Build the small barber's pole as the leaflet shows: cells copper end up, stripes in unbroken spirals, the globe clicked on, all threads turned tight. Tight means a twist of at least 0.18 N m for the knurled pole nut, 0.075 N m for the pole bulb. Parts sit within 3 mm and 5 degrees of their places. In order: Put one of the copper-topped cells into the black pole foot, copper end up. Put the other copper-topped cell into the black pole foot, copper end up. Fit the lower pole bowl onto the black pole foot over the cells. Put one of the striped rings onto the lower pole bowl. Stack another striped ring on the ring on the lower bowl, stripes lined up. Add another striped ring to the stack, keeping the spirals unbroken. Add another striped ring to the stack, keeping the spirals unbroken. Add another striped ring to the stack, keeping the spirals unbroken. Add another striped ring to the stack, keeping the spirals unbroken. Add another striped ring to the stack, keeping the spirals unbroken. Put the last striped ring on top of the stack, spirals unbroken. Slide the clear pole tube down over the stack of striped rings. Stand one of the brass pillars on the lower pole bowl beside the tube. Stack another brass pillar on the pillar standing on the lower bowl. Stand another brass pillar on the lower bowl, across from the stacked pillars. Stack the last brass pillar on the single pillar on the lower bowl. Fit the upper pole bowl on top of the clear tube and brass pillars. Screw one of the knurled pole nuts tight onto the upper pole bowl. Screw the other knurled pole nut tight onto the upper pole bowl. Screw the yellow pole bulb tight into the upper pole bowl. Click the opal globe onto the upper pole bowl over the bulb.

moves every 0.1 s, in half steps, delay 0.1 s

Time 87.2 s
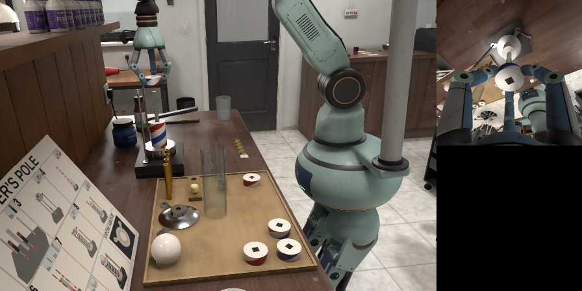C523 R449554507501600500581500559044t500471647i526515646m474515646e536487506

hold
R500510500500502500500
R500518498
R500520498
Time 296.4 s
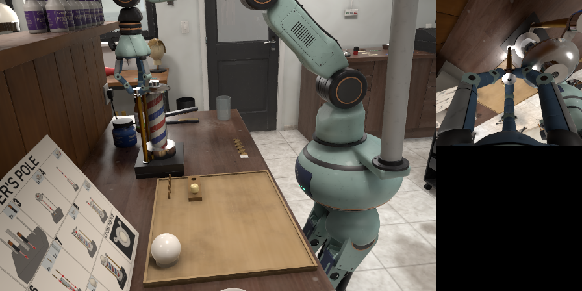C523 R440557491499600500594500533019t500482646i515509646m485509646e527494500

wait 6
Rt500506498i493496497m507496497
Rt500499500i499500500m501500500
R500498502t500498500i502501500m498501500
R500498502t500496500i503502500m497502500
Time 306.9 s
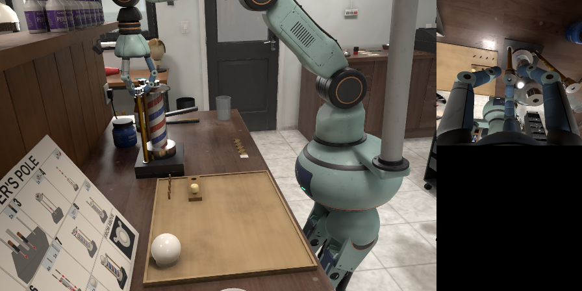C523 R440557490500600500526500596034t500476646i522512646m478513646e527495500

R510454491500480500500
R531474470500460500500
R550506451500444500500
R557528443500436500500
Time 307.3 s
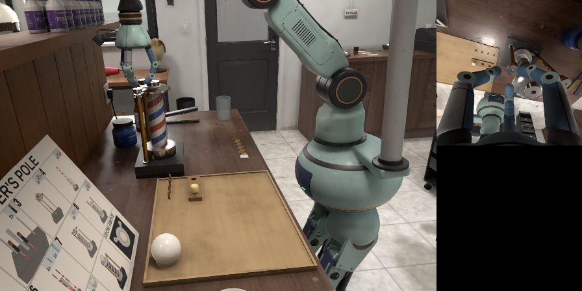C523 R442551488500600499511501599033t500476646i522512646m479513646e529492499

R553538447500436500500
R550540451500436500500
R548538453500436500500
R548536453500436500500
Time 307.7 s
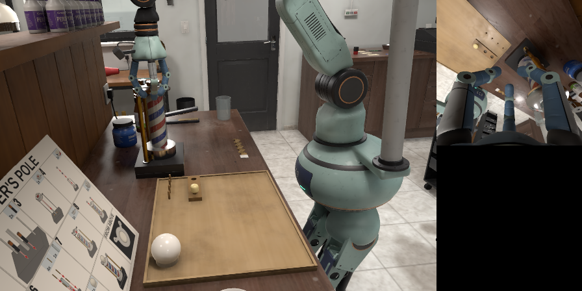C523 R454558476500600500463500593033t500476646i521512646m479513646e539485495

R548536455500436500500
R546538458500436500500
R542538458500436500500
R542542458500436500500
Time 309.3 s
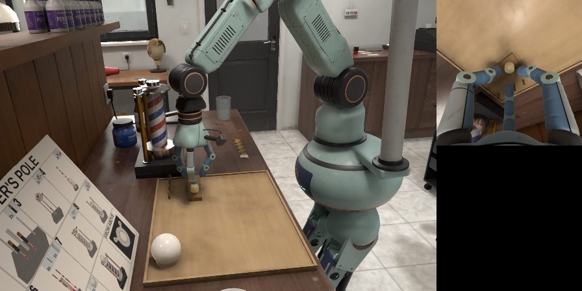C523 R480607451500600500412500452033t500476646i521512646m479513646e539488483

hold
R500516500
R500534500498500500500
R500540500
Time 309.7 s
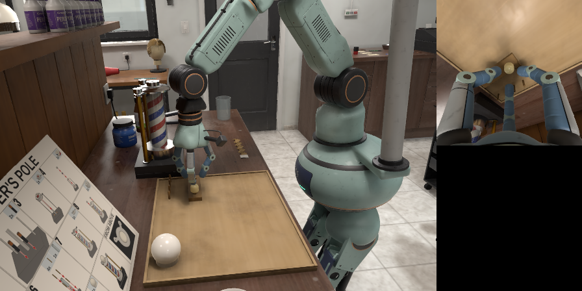C523 R480608451500600500413500452033t500476646i521512646m479513646e539488482

R500536500
R502522502
hold
R500500500
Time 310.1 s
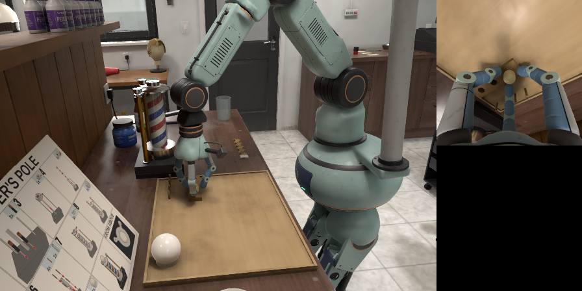C523 R480616451500600500413500451033t500476646i521512646m479513646e535491481

hold
Rt500504500i496498500m504498500
hold
Rt500504500i496498500m504498500
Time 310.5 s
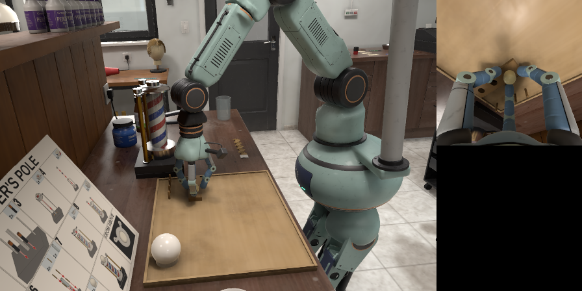C523 R480616451500600499413500451031t500476646i521512646m479512646e535491481

Rt500504500i496498500m504497500
Rt500504500i496498500m504497500
Rt500504500i496498500m504497500
Rt500504500i496497500m504498500
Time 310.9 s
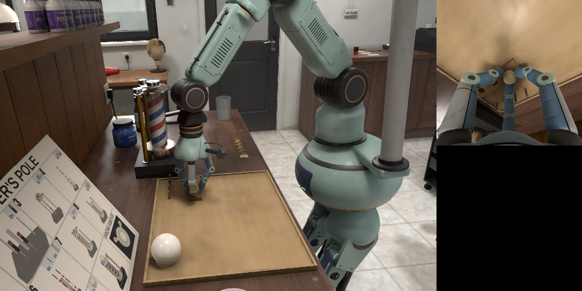C523 R480616451500600499413500452020t500482646i516509647m484509647e535491481

Rt500502499i497498498m503498498
R500500500t500505497i491495495m508495495
Rt500509495i487492492m513492492
R500496500t500510495i487493493m513493493
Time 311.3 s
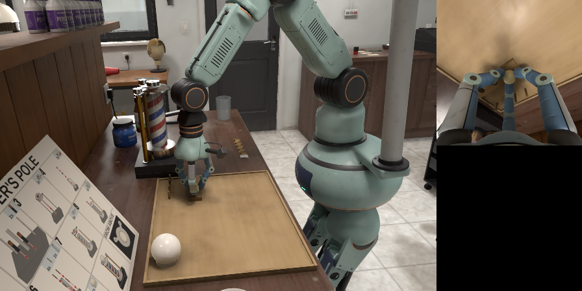C523 R480616451500600499413500452017t500483646i514508646m485508646e535491481

R500482500
R500462500500498500500
R498436504500484500500
R495414510500466500500
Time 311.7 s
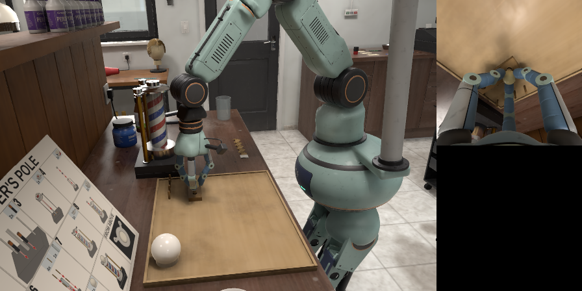C523 R480612451500600499413499451016t500484646i514508646m486508646e537489482

R487406525500452500500
R480406537500444500500
R473412551502440500500
R467422560502438500500
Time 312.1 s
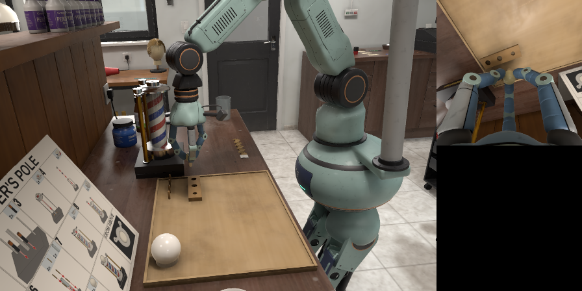C523 R477592456500600499434499425016t500484646i514508646m486508646e545483488

R463428562502436500500
R463432562502436500500
R465434562502434500500
R465436560500434502500
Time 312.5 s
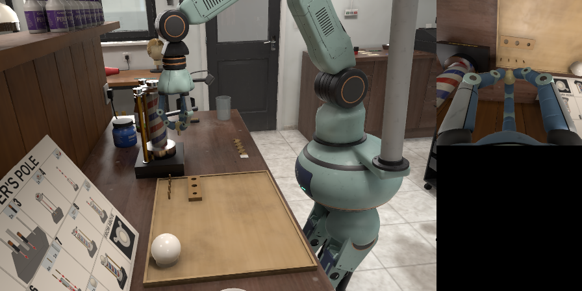C523 R470575470500600499476499403016t500484646i514508646m486508646e547480494

R467436558500436502500
R467434560502438500500
R465434562502436500500
R463434562502436502500
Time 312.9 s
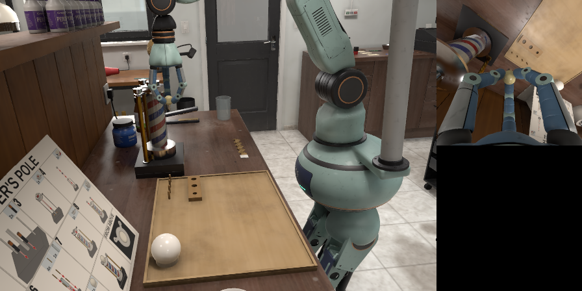C523 R462560483500600499525499403016t500484646i514508646m486508646e546480499

R461430564502436502500
R463430566502438500500
R461436568502444500500
R463452562502452502500
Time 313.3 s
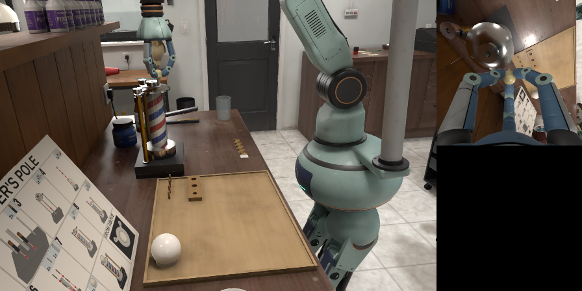C523 R454545497500600499567499426016t500484646i514508646m486508646e541483503

R476490541500464500500
R489524519500478500500
R496524504
hold
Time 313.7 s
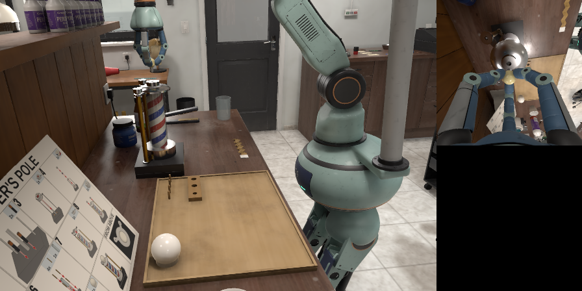C523 R448542507500600499585499447016t500484646i514508646m486508646e535487506

hold
hold
R500510498504500500500
R500516498
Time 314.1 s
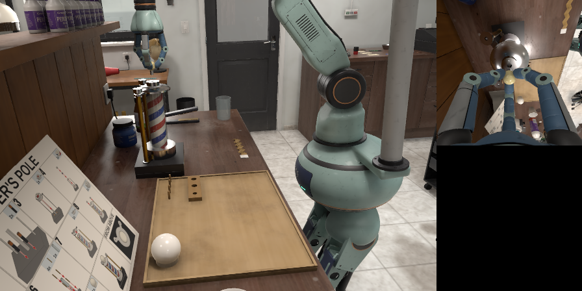C523 R448543507500600499585499448016t500484646i514508646m486508646e535487506

R500518498504498500500
R500518500506500498500
Ri488492493m512494494
hold
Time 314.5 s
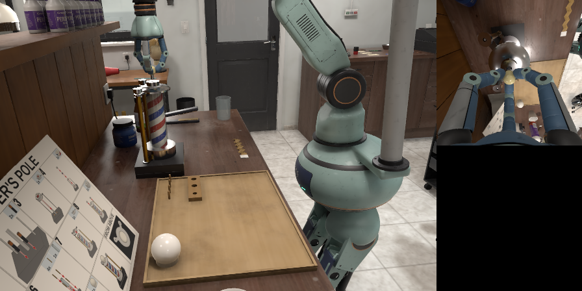C523 R448546507501600503586501448016t500484646i514508646m486508646e535487505

R500500500
hold
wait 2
R500502502498500500500
R500506502
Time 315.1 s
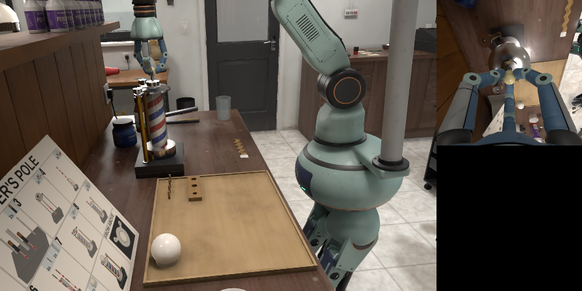C523 R448547507501600503585501448016t500484646i514508646m486508646e535487505

R500510502
R500512500
R502510498
R502506500
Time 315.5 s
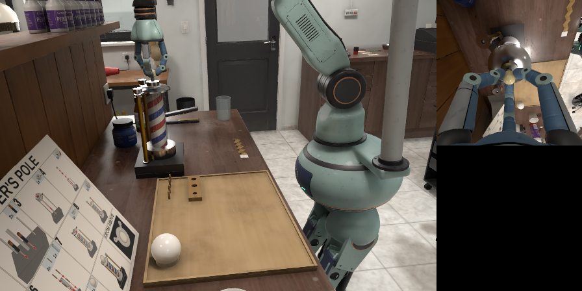C523 R448549507501600502585500448016t500484646i514508646m486508646e535487506

R500504500
hold
hold
R500504500500546500500
R500504500500594500500
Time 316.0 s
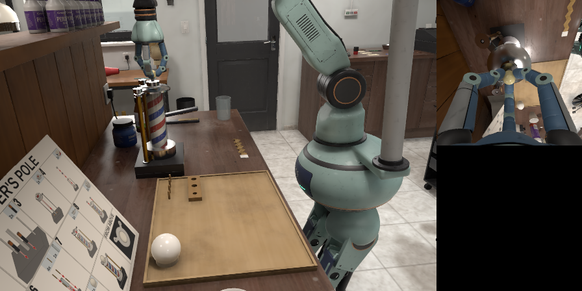C523 R448549507501600502583501444016t500484646i514507646m486508646e535487505

R500504502498610500500
R500504502498612500500
R500504500498612498500
R500504500498614498500
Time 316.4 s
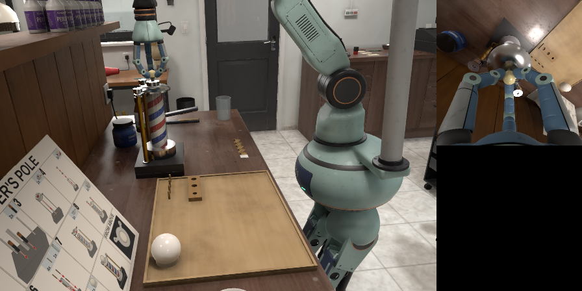C523 R448549507502600501515500401016t500484646i514507646m486508646e535487506

R500504500498612498500i487494493
R500504500500614498500
R502504500500614498500
R502504500498614500500
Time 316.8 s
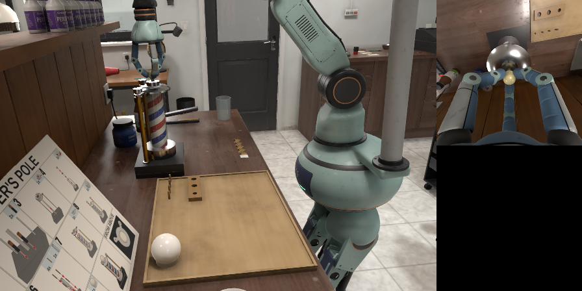C523 R448549507502600499435500424016t500484646i514508646m486508646e534488506

R500504500498612500500
R500504500498612500500
R500504500498614500500
R500504500498614498500
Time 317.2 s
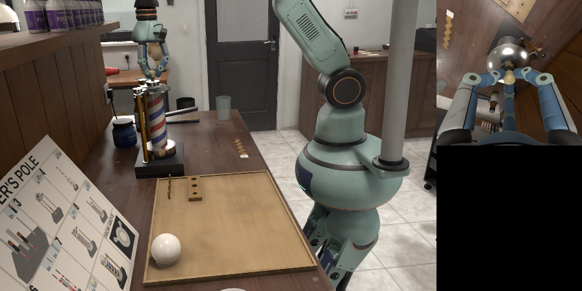C523 R448549507500600497400500498016t500484645i514508646m486508646e536487507

R500504498498614498500
R500504498498612500500
R500504500498612500500
R500504498498614500500
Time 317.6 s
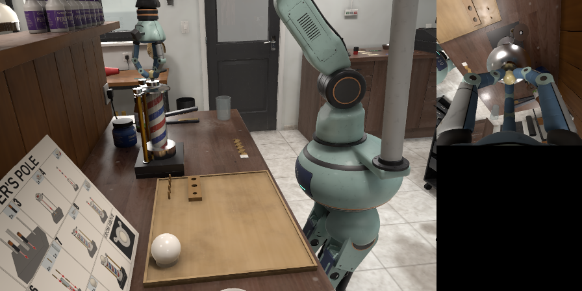C523 R448549507498600498433500575016t500484645i514508646m486508646e537486507

R500504498500612500500i486493493m511492494
R500504498500612500500
R500504498498614500500
R500504500498612500500
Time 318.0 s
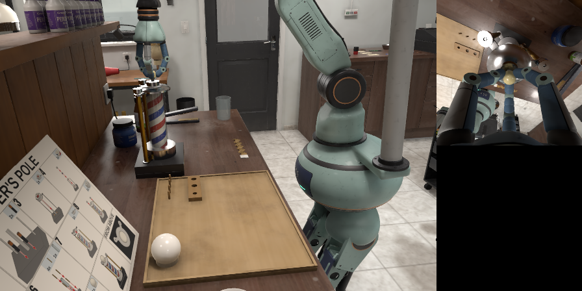C523 R448549507497600500512500599016t500484645i514508646m486508646e538485506

R498504500498612498500
R498504498498614498500
R500504500500614500500
R500504500500606500500
